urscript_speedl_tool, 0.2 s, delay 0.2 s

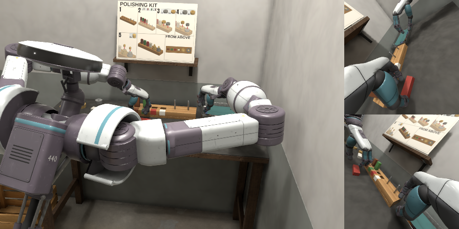R 181 673 1544, -18 93 33, -44 -38 82, 25, tips 21 35 153, 30 80 155, 5 81 154. L -155 717 1543, -7 99 13, -86 1 -51, 48, tips 22 -24 153, 30 -92 154, 6 -92 154. Base. Camera 1582, 1 43 91, 100 -3 0

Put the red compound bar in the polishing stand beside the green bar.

speedl(in_tool([0.000, 0.000, 0.000, 0.00, 0.00, 0.00]), a=5) # right
rq_move(202) # right
set_thumb([0.000, 0.000, 0.000]) # right
set_index([0.000, 0.000, 0.000]) # right
set_middle([0.000, 0.000, 0.000]) # right
speedl(in_tool([-0.008, 0.001, 0.010, 0.02, 0.24, -0.48]), a=5) # left
rq_move(153) # left
set_thumb([0.000, 0.000, 0.000]) # left
set_index([0.000, 0.000, 0.000]) # left
set_middle([0.000, 0.000, 0.000]) # left
set_base([0.000, 0.000, 0.00])
